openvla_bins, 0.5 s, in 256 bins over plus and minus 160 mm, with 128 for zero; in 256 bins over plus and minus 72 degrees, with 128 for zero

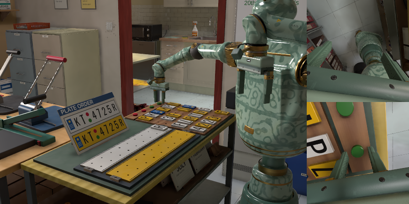R 38 -6 2106, 0 96 27, -84 -15 53, 44. L 304 -23 1037, 1 96 28, -39 -26 89, 110. Base. Camera 629, -1 -96 -28

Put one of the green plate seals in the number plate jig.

128 134 129 128 128 128 1 128 128 128 128 128 128 255 128 128 128
